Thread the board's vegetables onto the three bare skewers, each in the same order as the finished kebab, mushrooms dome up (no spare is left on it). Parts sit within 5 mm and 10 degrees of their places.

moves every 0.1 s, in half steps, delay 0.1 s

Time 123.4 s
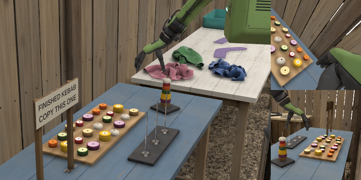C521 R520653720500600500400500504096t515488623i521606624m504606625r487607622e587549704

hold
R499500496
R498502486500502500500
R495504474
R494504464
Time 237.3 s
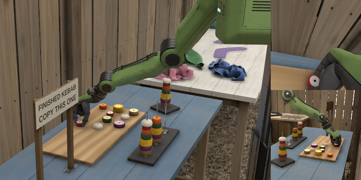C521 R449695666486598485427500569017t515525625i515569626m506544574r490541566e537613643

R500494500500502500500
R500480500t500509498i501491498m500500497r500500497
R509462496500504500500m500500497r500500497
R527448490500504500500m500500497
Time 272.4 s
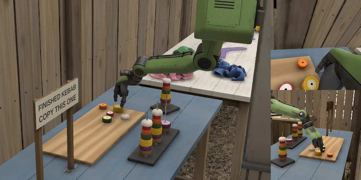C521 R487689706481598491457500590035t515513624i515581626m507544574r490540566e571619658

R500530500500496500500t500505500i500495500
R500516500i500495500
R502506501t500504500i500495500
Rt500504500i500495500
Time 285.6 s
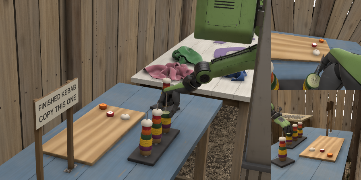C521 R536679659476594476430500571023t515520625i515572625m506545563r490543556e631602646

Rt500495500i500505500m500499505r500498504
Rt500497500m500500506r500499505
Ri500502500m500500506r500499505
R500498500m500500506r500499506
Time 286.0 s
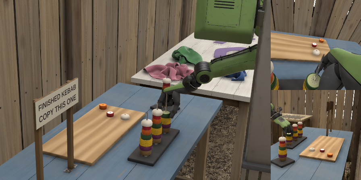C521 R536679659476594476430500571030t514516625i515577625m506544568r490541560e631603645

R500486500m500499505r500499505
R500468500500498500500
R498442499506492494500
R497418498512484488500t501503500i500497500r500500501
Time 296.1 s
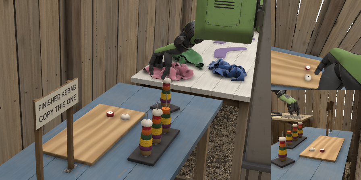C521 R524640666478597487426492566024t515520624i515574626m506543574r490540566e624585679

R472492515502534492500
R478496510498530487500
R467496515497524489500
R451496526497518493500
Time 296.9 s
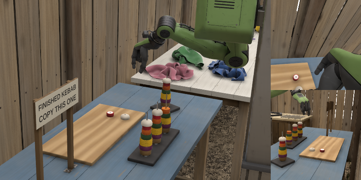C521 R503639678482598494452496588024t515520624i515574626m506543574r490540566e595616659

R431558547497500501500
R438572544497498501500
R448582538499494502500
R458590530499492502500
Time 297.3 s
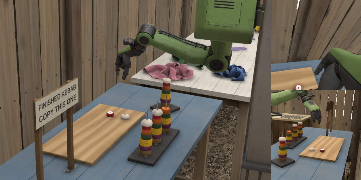C521 R487652687483598492452499588024t515520624i515574626m506543574r490540566e580620656

R469598523499494502500
R478600520499494502500
R489592514499494502500
R496580510500494500500
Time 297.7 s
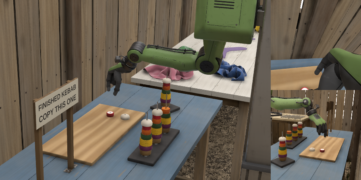C521 R479672692483598489448500585024t515520624i515574626m506543574r490540566e571621653

R501558506
R503536502502498501500
R502516501502498501500
R502506501
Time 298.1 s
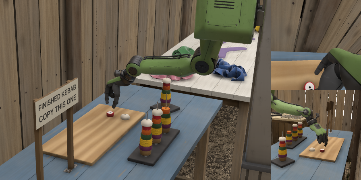C521 R478685693483598488445500584024t515520624i515574626m506543574r490540566e568621652

hold
hold
R499512502500500500500
R499526502500498500500
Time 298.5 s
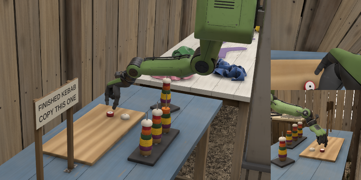C521 R479686693483598489445500583024t515520624i515574626m506543574r490540566e568621652

R500536500
R500540500500496500500t500504500i500495499
R500530500t500505500i500494499
R500516500i500495500
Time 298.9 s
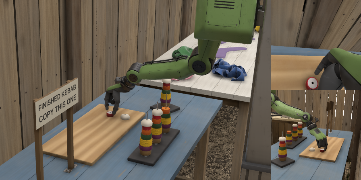C521 R479693694483598488443500582023t515520624i515573626m506543574r490540566e565621651

R500506500t500504500i500497500
Rt500503500i500496500
Rt500504500i500495500
Rt500502499i500497499
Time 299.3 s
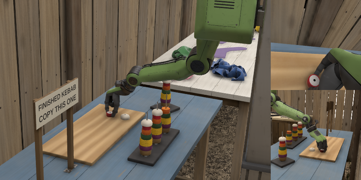C521 R478696694483598488443500582016t515525624i515569625m506543574r490540566e564621651

R500498500t501506498i501494498m500500497r500500498
R501486498t501508498i501493498r500500497
R504468498500502500500m500500497
R521448489500504500500m500500497r500500497
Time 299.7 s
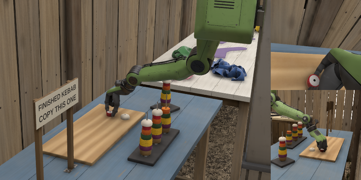C521 R478694693483598488443500582015t515526624i516567625m506544572r490540564e564621651

R538434476m500500497r500500497
R554430465m500500497
R566430458502500501500t500507499i501493499m500500497r500500497
R571434454502498501500
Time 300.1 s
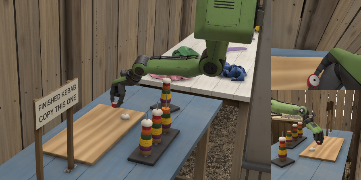C521 R486681689483598489444500583015t515526624i515567625m506544568r490540560e578622651

R572438453503496499500m500500497r500501497
R573442451503494499500
R575444450502492501500
R578446450500490500500m500501498r500501499
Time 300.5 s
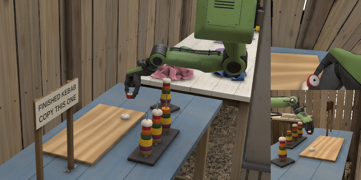C521 R502667680483598490442498581015t515526624i516567625m506544565r490541557e598619652

R579450448500488500500
R580452446500484500500
R579456448500482500500
R574464452497480498500
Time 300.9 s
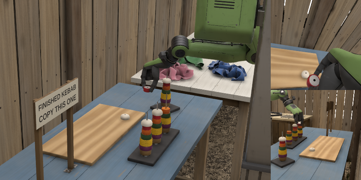C521 R519655669483598490435497576015t515526624i516567625m506545563r490542556e618608656

R567474457495480497500
R549486467494480499500
R531498479497480498500
R518510490498486499500
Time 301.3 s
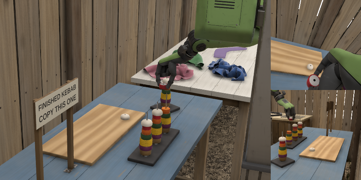C521 R533649660486598485424499565015t515526624i516567625m506545563r490542556e630591667

R509516496
R504510498500498500500
hold
hold
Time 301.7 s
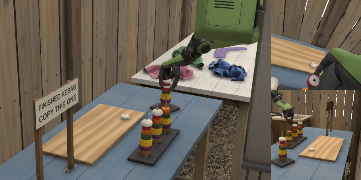C521 R535651659487598483420500560015t515526624i516567625m506545563r490542556e632588668

hold
R500504500
R502508501
R500510500500502500500
R500510500
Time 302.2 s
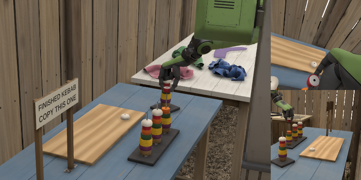C521 R535652659487598484420500560015t515526624i516567625m506545563r490542556e632588667

R500514500500502500500
R500522500500502500500
R498536499500504500500
R498550499
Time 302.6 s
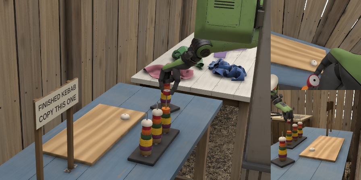C521 R536656659487598484421500561015t515526624i516567625m506545563r490542556e633591663

R500554500500502500500
R500550500500502500500t501505499i500494499r500501500
R500536500t500502500i500498500
R500520500t500499500i500501500r500499500
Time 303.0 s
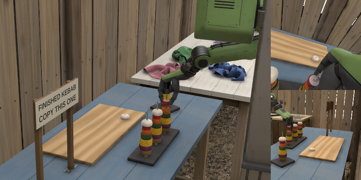C521 R536667659487598484422500563015t515526624i516568625m506545563r490542556e632599652

R499508502t500498500i501502500r500499500
Rt500497500i501503500
Rt500496500i500504500
Rm500499503r500499503
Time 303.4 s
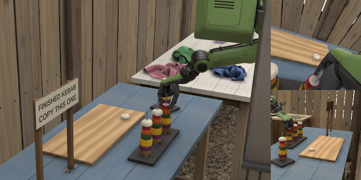C521 R535670659487598484422500563019t515524624i516570626m506545563r490542556e632600649

Rm500499507r500499505
R500496500t500495500i499504500m500498507r500500506
R500484500i499505500m500500506r500499506
R501464498m500500505r500499505
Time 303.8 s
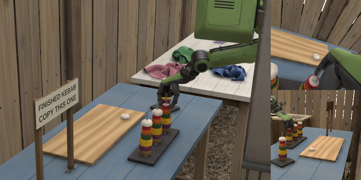C521 R535669659487598484423500563024t515520624i515574626m506543569r490541561e632600650

R498436499500498500500
R493420503
R484424511500506500500
R471440520502514501500
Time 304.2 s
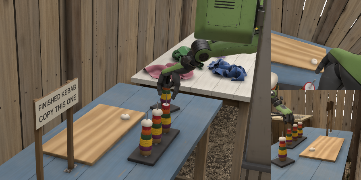C521 R535657659487598484422500563029t515517624i515578626m506543574r490540566e633593661

R458468530503522502500
R445498539503526502500
R435526544502526501500
R427542549501524498500
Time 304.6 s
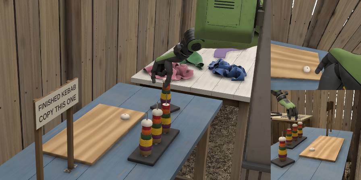C521 R526650666483598488432498574029t515517624i515578626m506543574r490540566e625598664

R426552551499518497500
R431560551498512499500
R436564550499508502500
R442568549499506502500
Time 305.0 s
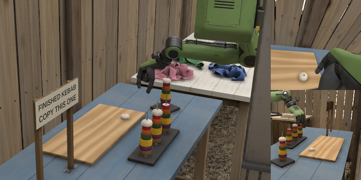C521 R511661676483598490443499582029t515517624i515578626m506543574r490540566e608614654

R447572545498504499500
R450572540
R459566531
R474556524499500502500
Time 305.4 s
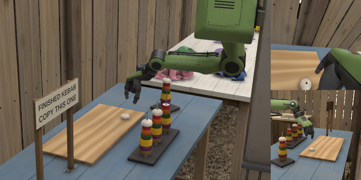C521 R499677685483598489446500584029t515517624i515578626m506543574r490540566e592620651

R489538514
R498522508502498501500
hold
hold
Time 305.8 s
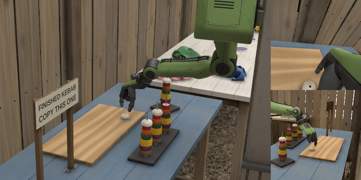C521 R495686688483598488445500584029t515517624i515578626m506543574r490540566e586622650

hold
R500500500
R500504500500500500500
R500516500
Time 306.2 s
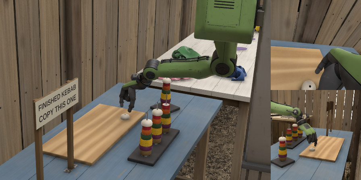C521 R495686688483598489445500583029t515517624i515578626m506543574r490540566e586622651

R498528499500498500500
R498538499500496500500
R500538500500496500500t500506500i500494500
R500526500
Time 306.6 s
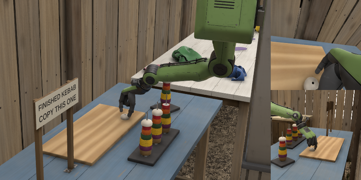C521 R495693688483598488443500582029t515517624i515578626m506543574r490540566e583622649

R500514500i500494500
Rt500504500i500493500
Rt500501499i500496499
Rt500506499i501493498m500500499r500500499
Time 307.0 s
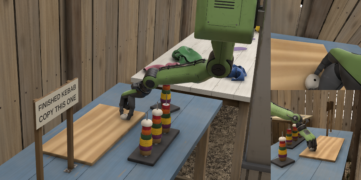C521 R495696688483598488443500582021t515521625i515572626m507543574r490540566e582623649

Rt501509498i502491498m500500497r500500497
R500496500
R500482500i501492499m500500497r500500497
R504462498500502500500m500500497r500500497
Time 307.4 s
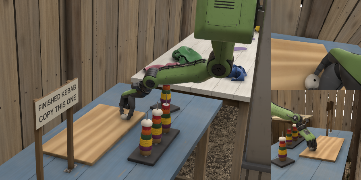C521 R495695688483598488443500582020t515522624i516570625m507543571r490540563e582623649

R511436493500504500500m500500497
R522418483m500500497r500500497
R536412473502500501500
R548416464502498501500m500500497r500501497
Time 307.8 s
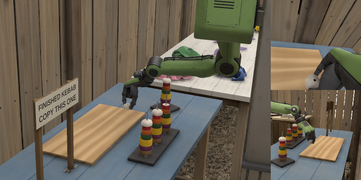C521 R498680686483598489445500583019t515522624i515570626m507543567r490540559e589621651

R555422456503496499500
R559428454503494499500
R564434450502490501500m500501498r500501499
R568440448502488501500
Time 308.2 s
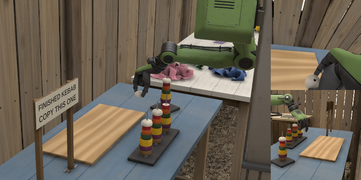C521 R510663677483598490442498581019t515522624i515570626m507543565r490541557e606615654

R571444445500484500500
R572452444500480500500m500501499r499501499
R569462446497478498500
R562474453495478497500t500508499i500492498
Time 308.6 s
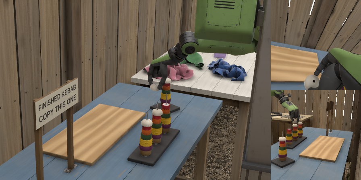C521 R526651666484598488431497573018t515523624i516569625m507545563r490542556e623602660

R545490465497478498500
R531504477497480498500
R517512487498488499500
R508516495
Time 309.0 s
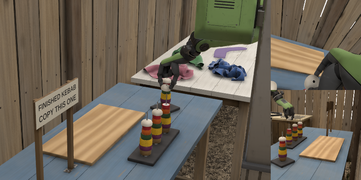C521 R535650659487598484421500562018t515523624i515568625m507545563r489543556e631589668

R503510499
hold
hold
R496492502
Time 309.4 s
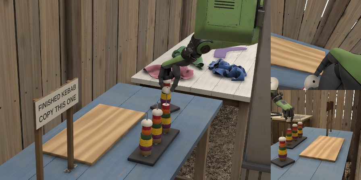C521 R535652659488598484421500561018t515523624i515568625m507545563r489543556e632589667

R491484506500504500500
R479486515502514501500
R464496525501522503500
R446514537503526502500
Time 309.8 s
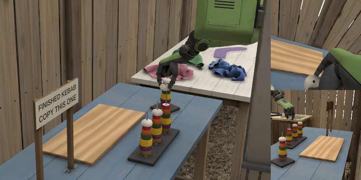C521 R532649661486598485425499567018t515523624i515568625m507545563r489543556e630590668

R430530549504524500500
R424542552502522501500
R424550554500518500500
R429556555498514499500
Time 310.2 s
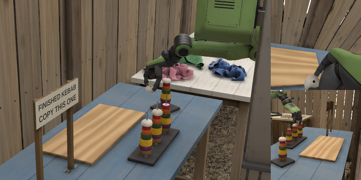C521 R517657671483598490438497579018t515523624i515568625m507545563r489543556e618607657

R434560553498512499500
R439564549498508499500
R443570547499506502500
R449576541499504502500
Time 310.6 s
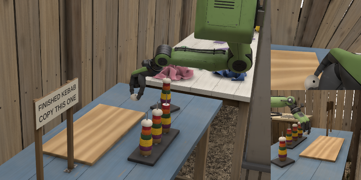C521 R503671682483598489445499583018t515523624i515568625m507545563r489543556e600618652

R460580534498500499500
R474578524500498500500
R486570515500496500500t499507499i501495499
R498548508t500502500i501498500
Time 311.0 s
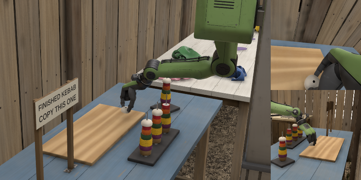C521 R495688688483598488444500583018t515523624i515568625m507545563r489543556e586622650

R501528506502498501500t500499500i500501500
R502512501t501498500i500502500
Rt500497500i499503500
R500498500t500496500i500504500
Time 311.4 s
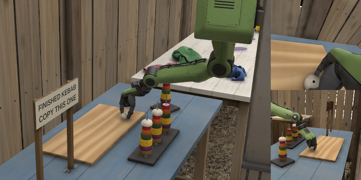C521 R495694688483598488443500582021t515522624i515570625m507545563r489543556e583622649

Rt500494500i500507500m500499505r500498504
Rt500498500i500503500m500499506r501497506
R500492500t500498500i500503500m500500506r501498507
R500484500500502500500m500500506r500500506
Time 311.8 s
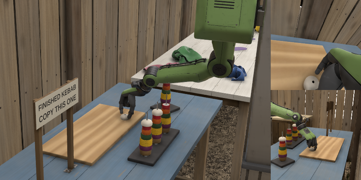C521 R495694688483598488443500582028t515517624i514576625m507544568r490540560e583622649

R501474498m500499505
R501468498500502500500
R501474498500502500500m500500502r500500501
R500484500
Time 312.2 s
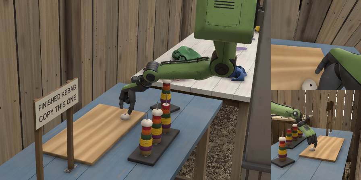C521 R495688688482598489444500583029t515516624i515577625m507543573r490541565e585622650

R500492500
hold
hold
hold
R499514497
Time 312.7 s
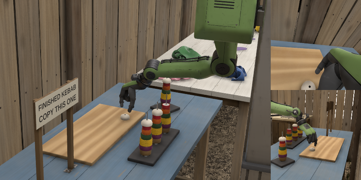C521 R495686688482598489445500583029t515516624i515577625m507544574r490540566e586622650

R499528497498498499500
R499536497500496500500
R498538499500496500500t500504500i500496500
R500530500500496500500t500505500i500495500
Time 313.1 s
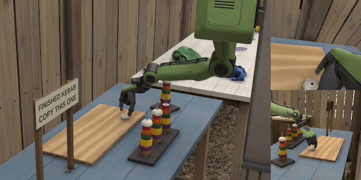C521 R495691688483598488443500582029t515516624i515577625m507544574r490540566e584622649

R500516500t500505500i500495500
R500506500t500504500i500495500
Rt500504500i500495500
Rt500502500i501497500
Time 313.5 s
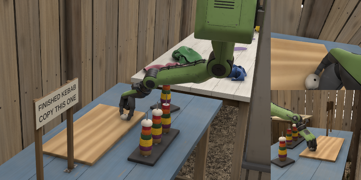C521 R495696688483598488442500581022t515521625i515572625m507544574r490540566e582623649

Rt500506499i501494499m500500498r500500499
R500498500t500508498i501492498m500500497r500500497
R500486500500502500500m500500497
R501468498t501510498i501491498m500500497r500500497
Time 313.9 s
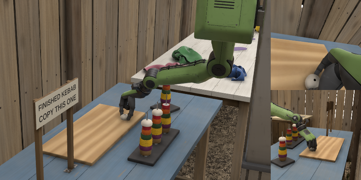C521 R495696688483598488442500582020t515522624i515571625m507544572r490540564e582623649

R510442492500504500500m500500497r500500497
R521420485m500500497
R534412476503502499500m500500497r500501497
R544416466503498499500
